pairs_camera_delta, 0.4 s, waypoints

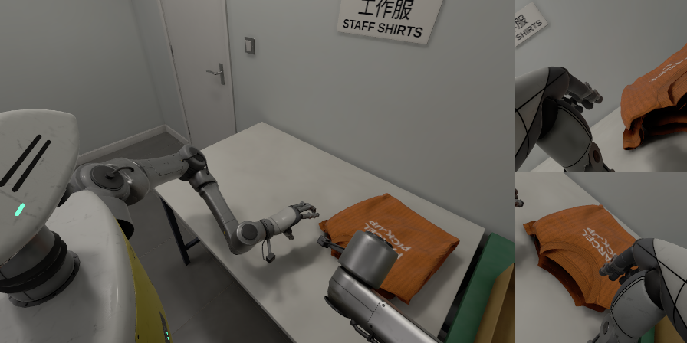R 260 251 635, 2 78 63, 69 -46 55, 104, tips 9 -9 133, 25 109 136, 7 112 135, -11 113 131. L 160 191 875, 59 35 73, -62 77 13, 104, tips 9 9 133, 25 -111 135, 6 -112 136, -12 -113 131. Base. Camera 792, -2 -78 -63

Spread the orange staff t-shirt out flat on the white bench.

R: position x=+0 y=+0 z=+0 grip=-28 thumb thumb_x=+3 thumb_y=+17 thumb_z=+1 index index_x=+0 index_y=-9 index_z=+0 middle middle_x=+0 middle_y=-17 middle_z=+0 ring ring_x=+0 ring_y=-17 ring_z=+0 | L: position x=+8 y=+0 z=+1 rotation rx=+1.3 ry=+1.0 rz=-1.2 grip=-30 thumb thumb_x=+3 thumb_y=-18 thumb_z=+1 index index_x=+0 index_y=+15 index_z=+0 middle middle_x=+0 middle_y=+17 middle_z=+0 ring ring_x=+0 ring_y=+18 ring_z=+0 | base forward=+0 left=+0 turn_left=+0.0
